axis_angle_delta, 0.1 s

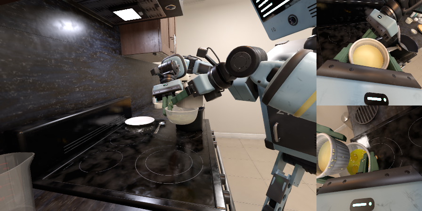R 539 -255 178, 41 55 -73, 62 -76 -22, 7. L 503 -200 229, 16 -87 -47, -98 -19 1, 89. Camera 831 193 304, -48 -86 -19, -86 50 -5

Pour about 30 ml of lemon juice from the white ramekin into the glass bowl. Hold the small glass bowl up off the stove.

right position: 0.0 0.0 0.1; rotation: 0.89 0.45 -0.03 0.2; gripper: 0.0
left position: 0.0 0.0 0.1; gripper: 7.9
